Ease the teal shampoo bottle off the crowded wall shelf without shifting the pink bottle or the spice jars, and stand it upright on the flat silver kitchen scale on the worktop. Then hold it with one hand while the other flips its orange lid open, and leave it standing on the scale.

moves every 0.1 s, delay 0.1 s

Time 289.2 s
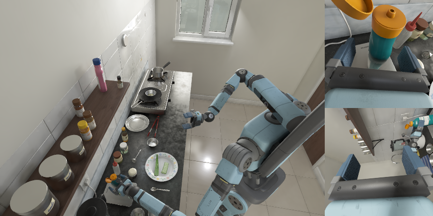C541 R537729474404500472500600500094e645687552 L425808408422534553556500583094e546775330

L534472476
L529472480e532497479
L522477485e525497485
L516484489500500500500e516496489
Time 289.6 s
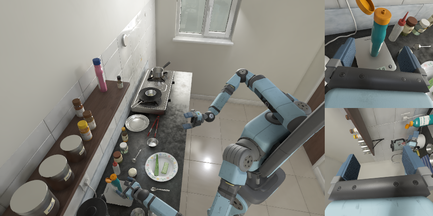C541 R537728474404500472500600500094e645687552 L441795396422534553556500583094e562774319

L508491495e508497493
Le502499498
L500501500
hold
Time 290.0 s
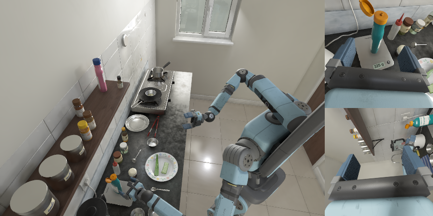C541 R537728474404500472500600500094e645687552 L446790393422534553556500583094e566773315

hold
hold
hold
hold
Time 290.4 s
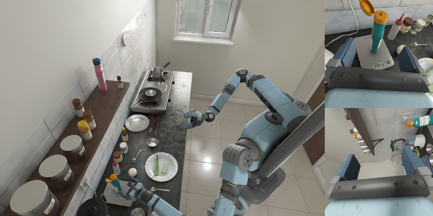C541 R537728474404500472500600500094e645687552 L446791393422534553556500583094e566772315

hold
hold
hold
hold
